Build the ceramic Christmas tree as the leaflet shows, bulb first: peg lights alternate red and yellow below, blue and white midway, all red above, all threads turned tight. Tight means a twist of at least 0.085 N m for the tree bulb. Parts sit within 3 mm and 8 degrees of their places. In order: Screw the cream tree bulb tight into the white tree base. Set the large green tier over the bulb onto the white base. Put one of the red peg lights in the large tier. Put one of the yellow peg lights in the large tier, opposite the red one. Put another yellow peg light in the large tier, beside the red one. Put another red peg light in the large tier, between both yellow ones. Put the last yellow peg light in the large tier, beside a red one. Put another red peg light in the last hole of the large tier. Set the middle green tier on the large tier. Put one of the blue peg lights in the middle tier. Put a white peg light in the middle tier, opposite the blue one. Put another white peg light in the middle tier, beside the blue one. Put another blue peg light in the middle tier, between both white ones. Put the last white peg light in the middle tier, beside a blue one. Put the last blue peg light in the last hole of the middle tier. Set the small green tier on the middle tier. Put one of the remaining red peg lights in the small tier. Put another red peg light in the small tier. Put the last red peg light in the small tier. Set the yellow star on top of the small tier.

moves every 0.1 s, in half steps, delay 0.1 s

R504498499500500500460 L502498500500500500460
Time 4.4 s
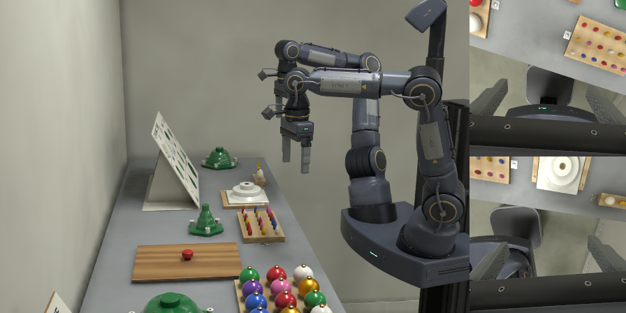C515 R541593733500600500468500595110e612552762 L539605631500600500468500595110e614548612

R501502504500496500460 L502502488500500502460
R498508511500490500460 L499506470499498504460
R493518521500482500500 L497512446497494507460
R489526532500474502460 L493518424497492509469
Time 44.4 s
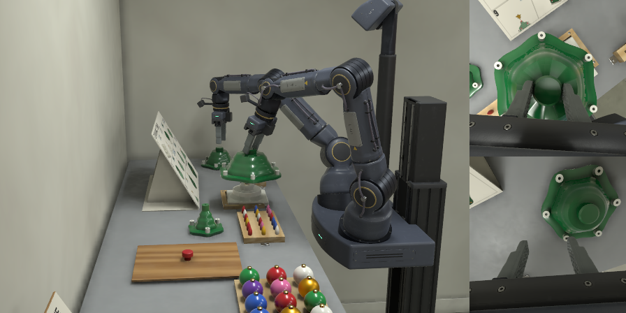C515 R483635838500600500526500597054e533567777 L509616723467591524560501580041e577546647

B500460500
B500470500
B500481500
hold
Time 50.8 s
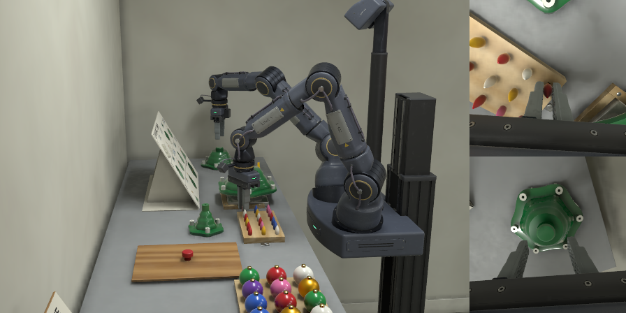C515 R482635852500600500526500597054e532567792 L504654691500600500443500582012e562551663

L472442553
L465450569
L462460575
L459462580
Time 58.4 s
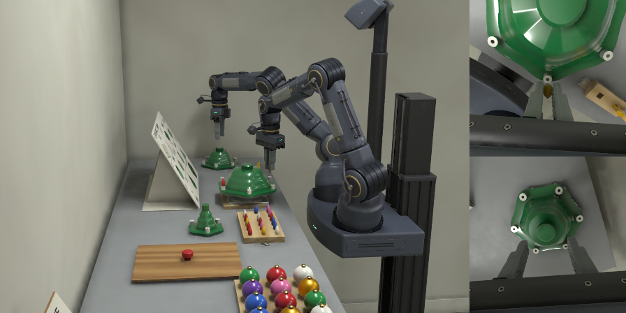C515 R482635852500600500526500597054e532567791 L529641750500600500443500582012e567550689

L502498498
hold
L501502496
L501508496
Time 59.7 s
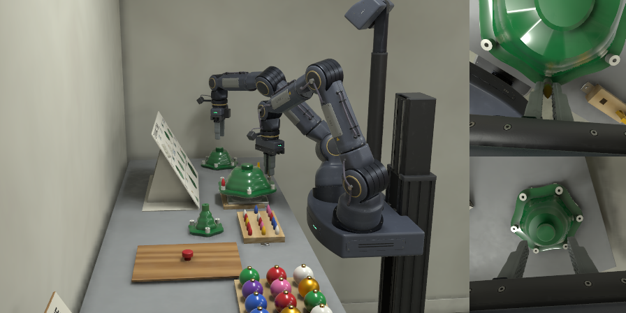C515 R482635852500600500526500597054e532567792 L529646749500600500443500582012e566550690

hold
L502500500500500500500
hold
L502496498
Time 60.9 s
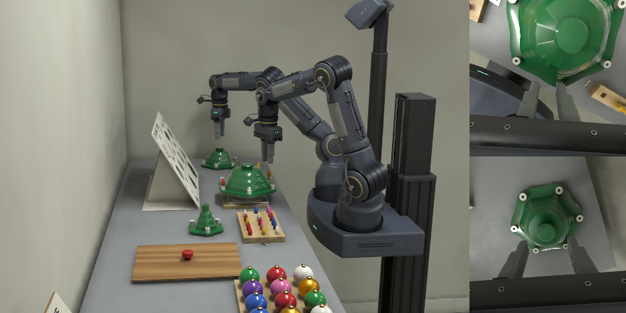C515 R482635852500600500526500597054e532567792 L525631735500600501452499588024e571547674

L478516402498516500500
L480520402498516500500
L480520402500514500500
L480520402500514500500
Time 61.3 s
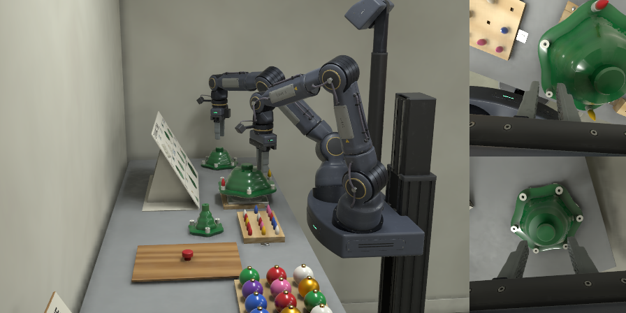C515 R482635852500600500526500597054e532568792 L520634714500600500463500593024e574546663

L478522402500516500500
L478520402498516500500
L478520402498514500500
L480522402500514500500
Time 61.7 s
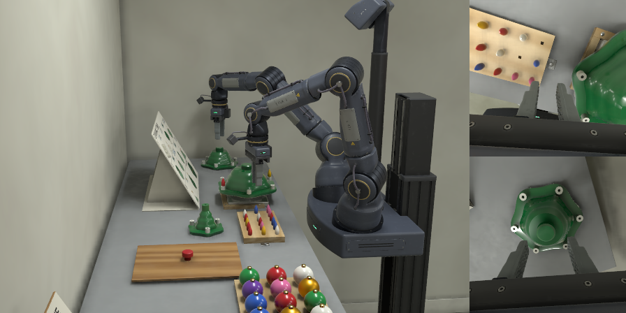C515 R482635852500600500526500597054e532568792 L514639692500600500474500597024e575547656

L480522404500516502500
L478524404500516502500
L480532416498514500500
L484544430498514500500
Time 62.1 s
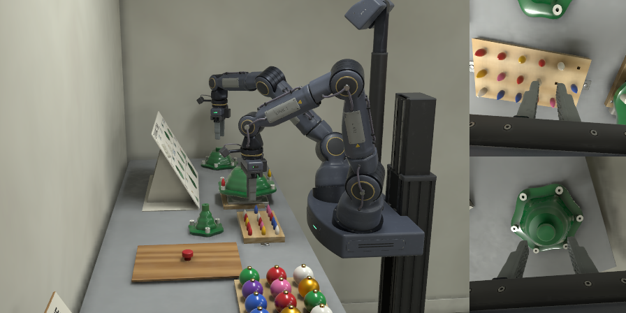C515 R482635852500600500526500597054e532568792 L509645672500600501485499599024e574549651

L492550455500510500500
L499550480500504500500
L501546496
L500536500
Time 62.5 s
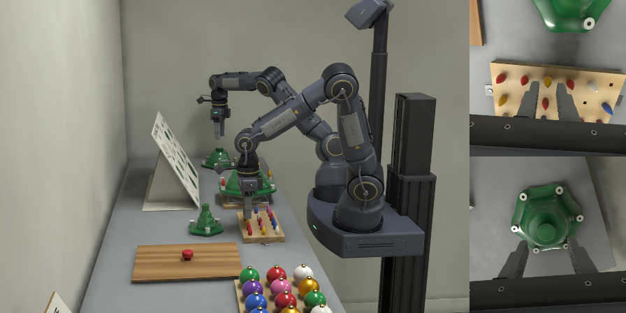C515 R482635852500600500526500597054e532567792 L507656663500600500491500600024e568551650

L502520500
hold
hold
hold
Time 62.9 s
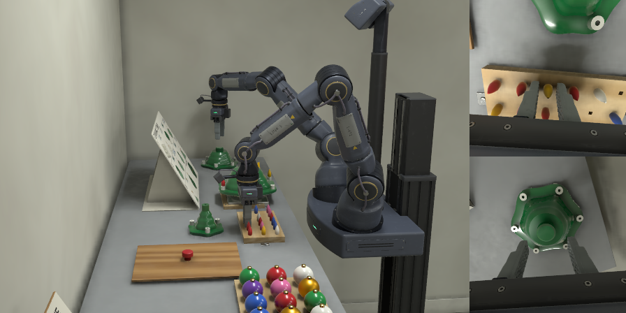C515 R482635852500600500526500597054e532567792 L507660664500600500491500600024e566551651

L500498500500502500484
hold
hold
hold
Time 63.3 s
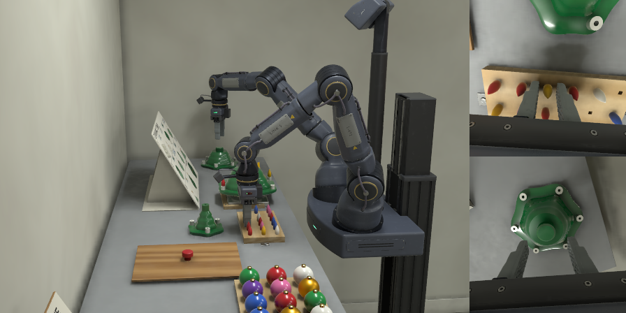C515 R482635852500600500526500597054e532567792 L507660664500600500492500600024e566552651

hold
hold
hold
hold
L502490500
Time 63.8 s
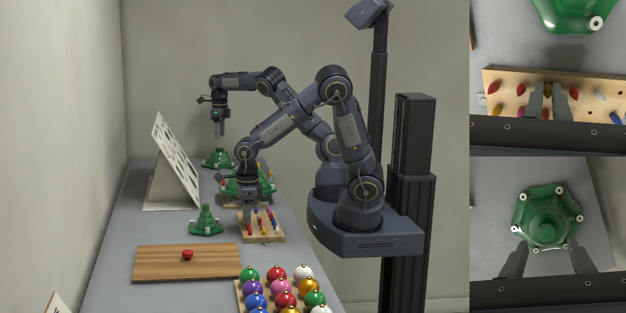C515 R482635852500600500526500597054e532567792 L507660664500600500492500600011e566552651

L502472500
L499454516500504502500
L491448546500512500500
L484454572500516500500
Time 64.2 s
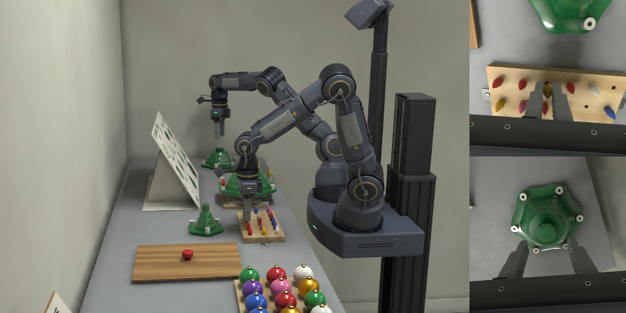C515 R482635852500600500526500597054e532567792 L506653666499600500494500600011e570550651

L480468586500516500500
L477476595500516500500
L476478599500516500500
L478480597500516500500
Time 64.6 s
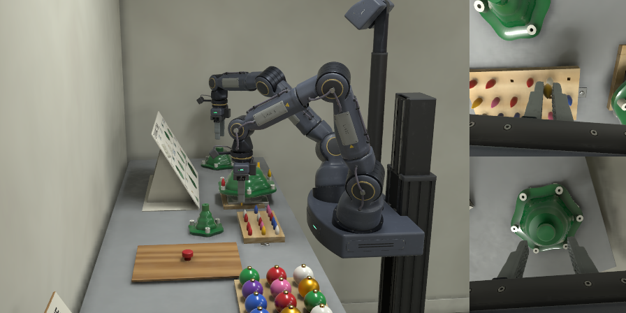C515 R482635852500600500526500597054e532567792 L501646686500600500507500600011e564551659

L477480595502516500500
L477480595502516500500
L477480595500516502500
L478480597500518502500
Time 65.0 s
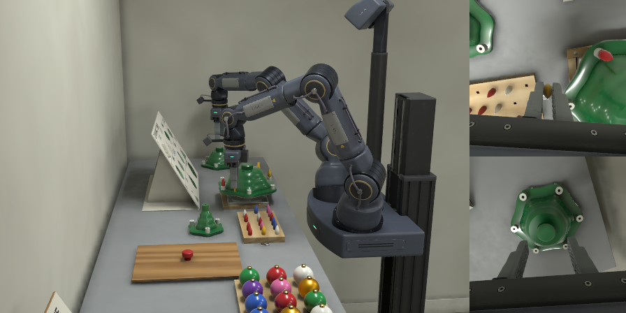C515 R482635852500600500526500597054e532567792 L496641708500600500519500598011e556553669

L478480597500518500500
L478480597500516500500
L478480597502516502500
L479488591502516502500
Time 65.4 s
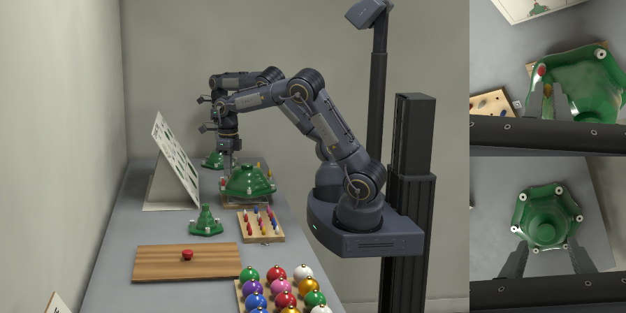C515 R482635852500600500526500597054e532567792 L490637732500600500533500594011e548559682

L478500589500516500500
L485516567500512500500
L493528534500508502500
L499524508502504502500
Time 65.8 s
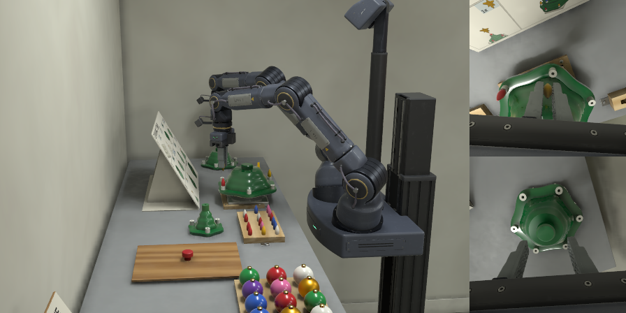C515 R482635852500600500526500597054e532567791 L486640747500600499542501591011e542566693

L502512500
hold
hold
L500506498
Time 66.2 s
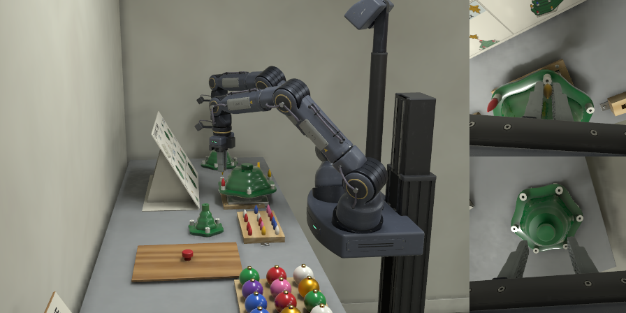C515 R482635852500600500526500597054e532567791 L486641747500600500542500591011e542567693

L500512498
L502512498
L502510498
L502510498
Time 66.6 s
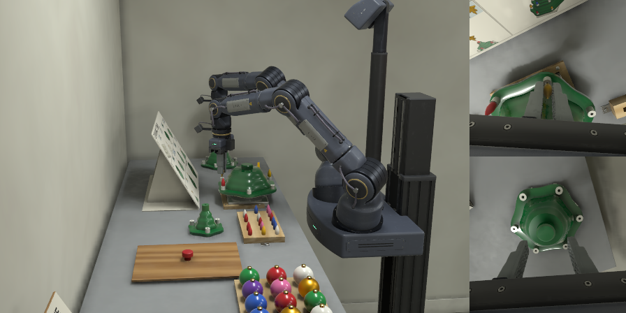C515 R482635852500600500526500597054e532567792 L486644747500600500542500591011e541567694

L502508498
L502504498
hold
hold
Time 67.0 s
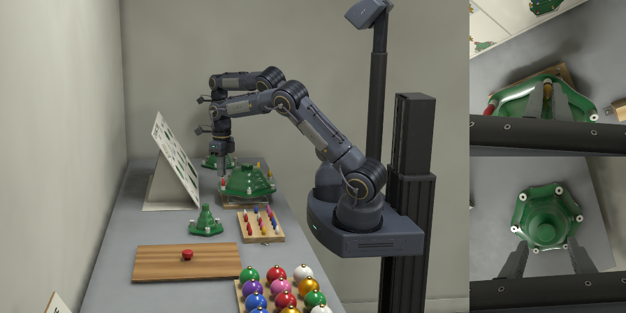C515 R482635852500600500526500597054e532567792 L486646747500600500542500591011e541568694

L502502498
L502504498500500500512
hold
L502500500
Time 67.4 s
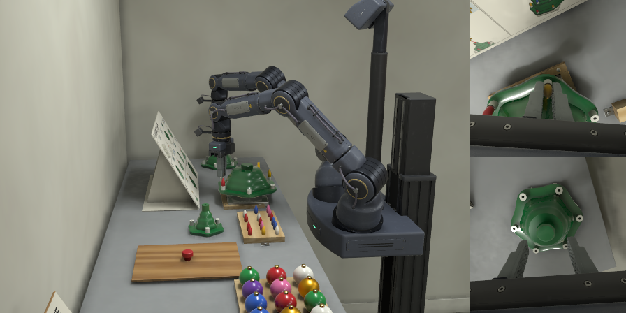C515 R482635852500600500526500597054e532567792 L486646747500600500542500591011e541568694

hold
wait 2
L504496497
L504480497
L503462495
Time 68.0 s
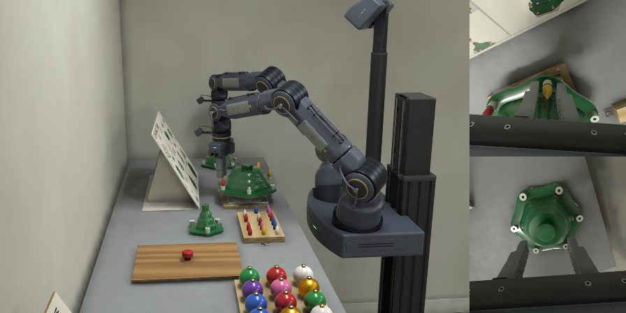C515 R482635852500600500526500597054e532567791 L486646747500600500542500591023e541567694

L506442485500506502500
L511436468500510500500
L518452438500514500500
L524478413500516500500
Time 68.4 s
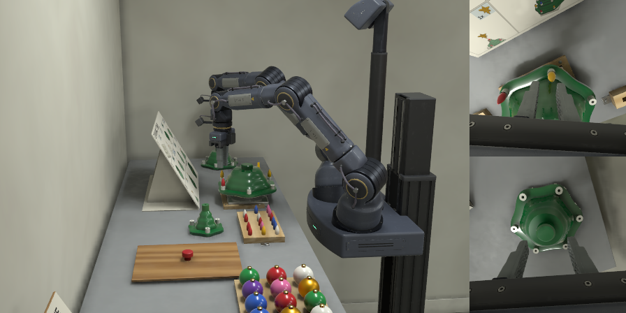C515 R482635852500600500526500597054e532567791 L487634742500600500547500588023e545562687

L528498402500518500500
L530508402500518500500
L529512404500516500500
L528514402498516500500
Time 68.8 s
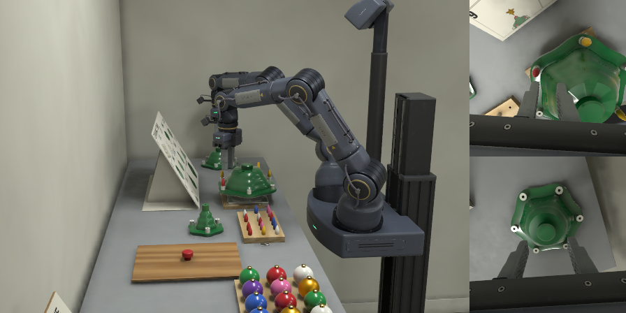C515 R482635852500600500526500597054e532567792 L493634721499600501558500581023e553555671

L528516402498518500500
L530516402500518498500
L530514402500518498500
L528514402500518500500
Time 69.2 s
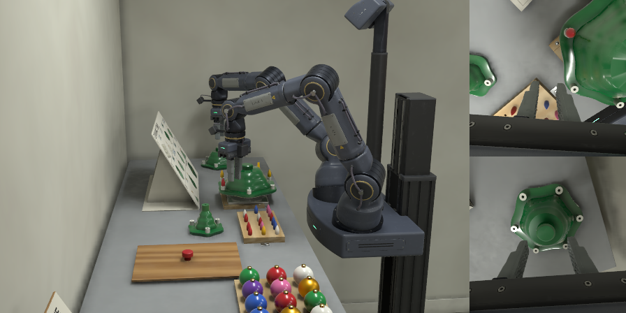C515 R482635852500600500526500597054e532568792 L499638700500600500569500573023e562552658

L528520402500516500500
L527528406498516500500
L523542419498516500500
L520556436500516500500
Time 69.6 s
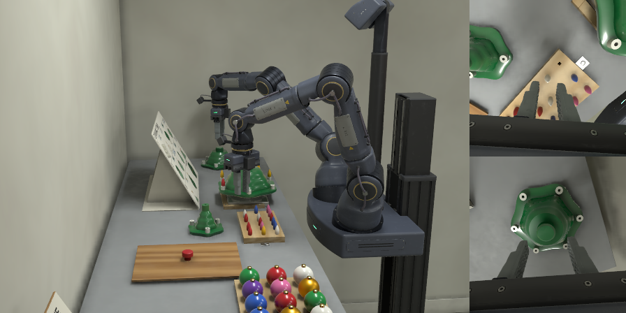C515 R482635852500600500526500597054e532568792 L505645678499600500579500562023e569551649

L512558462500512500500
L506552487
L504546497500502500500
L502538500
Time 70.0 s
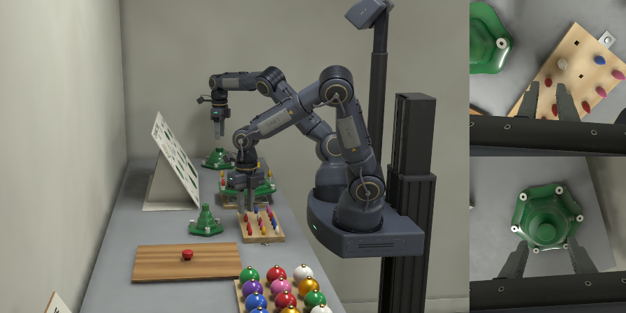C515 R482635852500600500526500597054e532568792 L506656673500600500582500557023e565553648

L502520498
L502506500
hold
hold
hold
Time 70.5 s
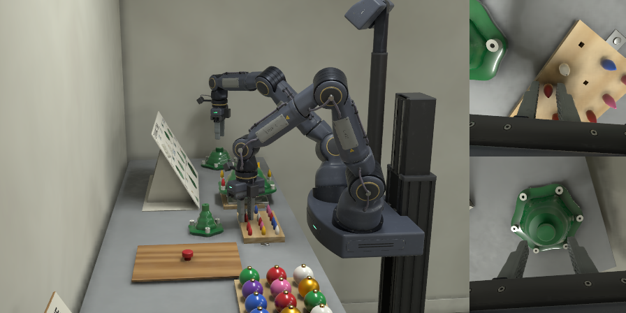C515 R482635852500600500526500597054e532567792 L506660673500600500582500557023e564553648

hold
L502498498500500500484
hold
hold
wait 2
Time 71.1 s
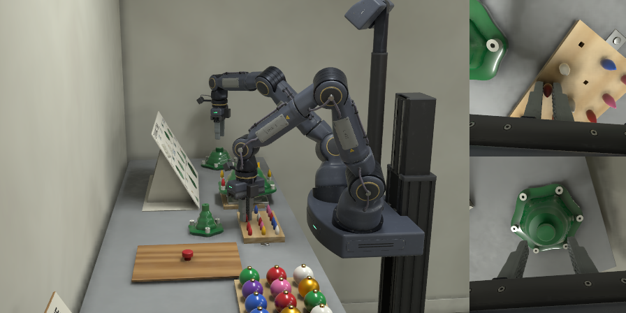C515 R482635852500600500526500597054e532567792 L506660673500600500582500557012e564553648

hold
L502490500
L502472500
L502448510500504500500
L502428526500510500500
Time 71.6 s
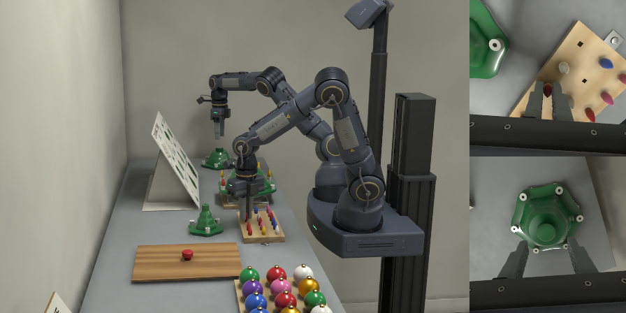C515 R482635852500600500526500597054e532567792 L506654673500600500583500556012e567552648

L502422546500514500500
L503428568500516500500
L502442585500514500500
L501456591500514500500
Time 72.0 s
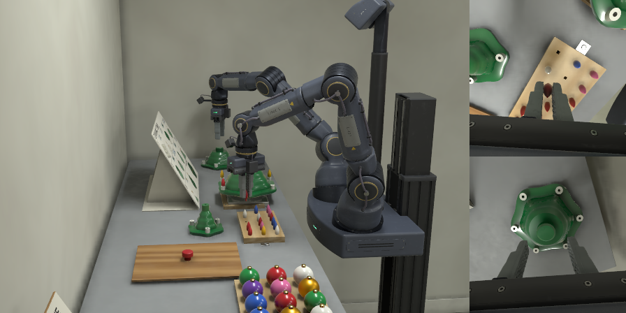C515 R482635852500600500526500597054e532567792 L506640685499600500588501548012e570550651

L502466597500516500500
L503472601500516500500
L502478599500514500500
L503480601502514500500
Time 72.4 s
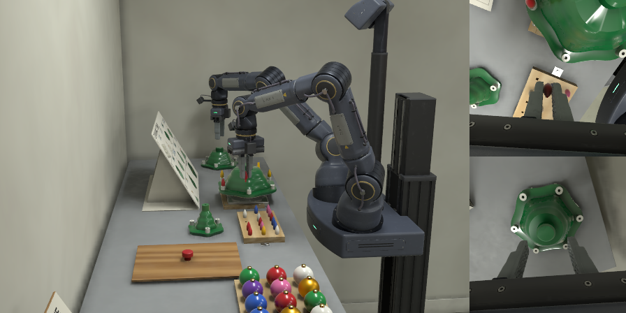C515 R482635852500600500526500597054e532567792 L506632707500600499593500537012e563551660

L503480601502514500500
L502480599500514500500
L503482603500514500500
L503488603500516502500
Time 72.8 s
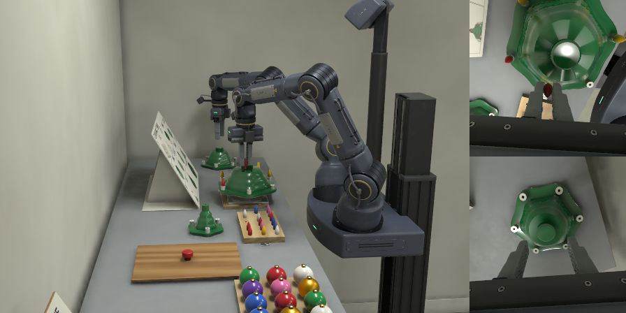C515 R482635852500600500526500597054e532567792 L507628729500600499596500527012e555554673

L500498599502516502500
L501508601502514500500
L503528589500514500500
L504550570500514502500
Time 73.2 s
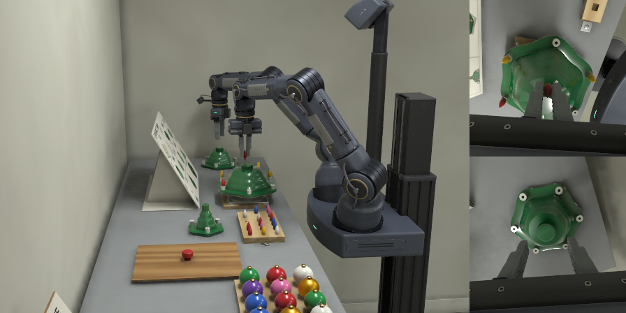C515 R482635852500600500526500597054e532567792 L507629752501600500599500516012e548560689

L501558544502510502500
L501550518502506502500
L502532502502504500500
L502512498500502500500
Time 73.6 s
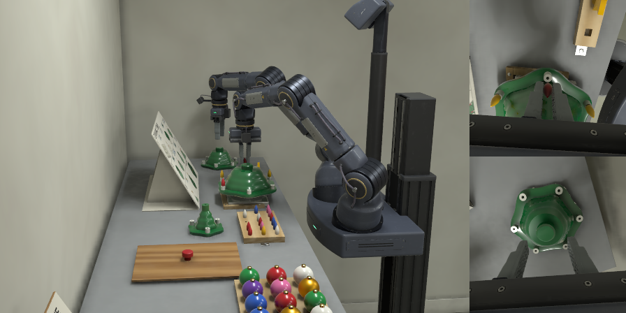C515 R482635852500600500526500597054e532567791 L507640760500600500600500509012e545564694

hold
hold
hold
L504506497
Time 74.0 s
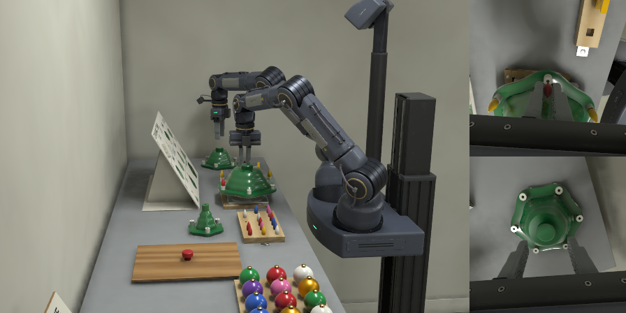C515 R482635852500600500526500597054e532567791 L507641760500600500600500509012e545564694

L504512497
L502514498
L502510498
L502508500
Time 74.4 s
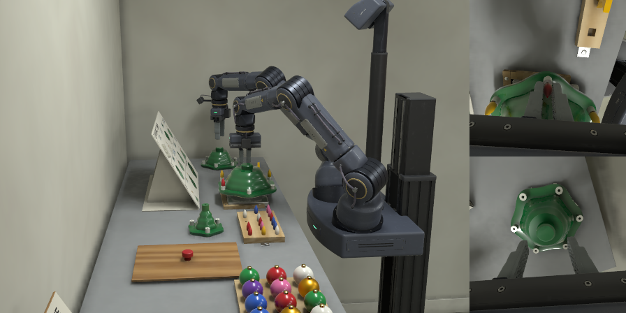C515 R482635852500600500526500597054e532567791 L507644760500600500600500509012e544565694

L502508500
hold
hold
hold
